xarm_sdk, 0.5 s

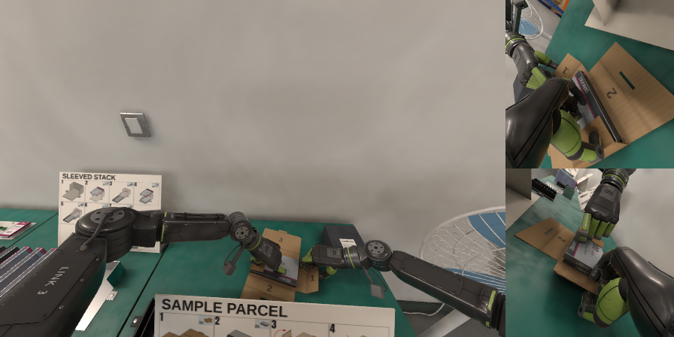R 441 -187 15, 3 38 -93, 30 88 37, 10, tips 17 29 106, 17 65 108, 6 44 74, -10 40 66, -22 39 60. L 447 -39 27, 23 3 -97, 32 94 10, 29, tips 16 -16 107, 16 -77 107, 6 -43 74, -10 -40 66, -21 -39 60. Base. Camera 113 0 619, 86 2 -51, 2 -100 0
right.set_servo_cartesian([441.0, -186.6, 15.4, 158.2, -4.7, 163.2])
right.set_gripper_position(92)
right.move_thumb(17.3, 29.1, 106.5)
right.move_index(17.4, 65.0, 108.2)
right.move_middle(6.2, 43.8, 74.5)
right.move_ring(-9.9, 40.2, 65.8)
right.move_little(-21.5, 39.3, 59.6)
left.set_servo_cartesian([446.9, -39.0, 27.5, 173.9, 12.0, 159.9])
left.set_gripper_position(257)
left.move_thumb(16.2, -16.3, 106.7)
left.move_index(16.0, -77.4, 107.0)
left.move_middle(6.2, -43.2, 74.1)
left.move_ring(-9.8, -40.1, 66.2)
left.move_little(-21.3, -39.3, 59.7)
base.move(0.0, 0.0, 0.0)

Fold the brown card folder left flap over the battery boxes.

right.set_servo_cartesian([461.6, -154.0, 46.6, 158.4, -12.3, 163.3])
right.set_gripper_position(464)
right.move_thumb(14.7, -5.4, 121.3)
right.move_index(14.5, 97.4, 124.1)
right.move_middle(6.1, 44.1, 74.2)
right.move_ring(-9.9, 40.2, 66.3)
right.move_little(-21.2, 39.3, 60.1)
left.set_servo_cartesian([446.9, -38.6, 24.6, 173.8, 11.9, 159.9])
left.set_gripper_position(272)
left.move_thumb(16.3, -14.3, 105.0)
left.move_index(15.2, -80.9, 108.6)
left.move_middle(6.2, -44.1, 74.2)
left.move_ring(-9.8, -40.1, 65.8)
left.move_little(-20.9, -39.3, 60.2)
base.move(0.0, -0.1, 0.0)
